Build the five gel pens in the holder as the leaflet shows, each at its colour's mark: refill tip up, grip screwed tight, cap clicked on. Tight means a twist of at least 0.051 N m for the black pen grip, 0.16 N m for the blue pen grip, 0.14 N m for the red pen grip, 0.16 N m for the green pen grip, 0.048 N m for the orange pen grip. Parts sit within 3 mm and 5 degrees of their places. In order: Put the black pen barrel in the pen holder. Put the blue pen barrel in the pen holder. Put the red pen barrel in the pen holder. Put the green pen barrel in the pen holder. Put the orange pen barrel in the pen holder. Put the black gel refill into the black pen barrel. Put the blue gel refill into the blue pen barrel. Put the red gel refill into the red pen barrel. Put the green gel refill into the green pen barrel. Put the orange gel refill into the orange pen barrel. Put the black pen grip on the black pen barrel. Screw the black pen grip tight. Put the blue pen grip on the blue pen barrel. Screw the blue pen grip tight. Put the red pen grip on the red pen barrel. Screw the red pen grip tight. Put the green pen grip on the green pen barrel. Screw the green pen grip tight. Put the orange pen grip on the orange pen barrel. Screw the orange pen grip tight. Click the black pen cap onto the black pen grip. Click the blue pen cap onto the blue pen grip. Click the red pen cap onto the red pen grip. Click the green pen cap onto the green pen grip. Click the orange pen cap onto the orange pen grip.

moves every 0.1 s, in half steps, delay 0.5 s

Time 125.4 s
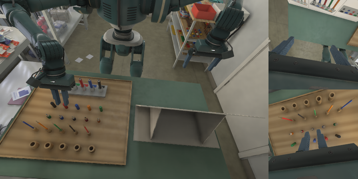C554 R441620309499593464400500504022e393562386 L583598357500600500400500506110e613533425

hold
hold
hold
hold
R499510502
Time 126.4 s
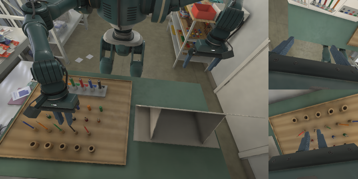C554 R448621294499595470400500504022e414565377 L583598357500600500400500506110e613533425

R500514500
R500504500
hold
R500500500500500500478
hold
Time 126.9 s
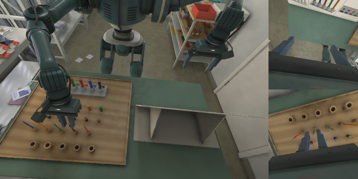C554 R448629294499596470400500504022e414569377 L583598357500600500400500506110e613533425

hold
hold
hold
hold
R500498500
R500484500
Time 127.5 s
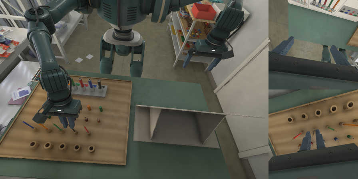C554 R448630294499595470400500504007e414569377 L583598357500600500400500506110e613533425

R500464500
R499444502
R501428503
R503414508
R507406518
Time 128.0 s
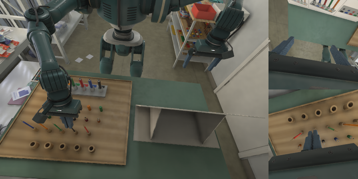C554 R448628294499595470400500504003e414569377 L583598357500600500400500506110e613533425

R517422547
R525446577
R531470594
R533486600
R535494600
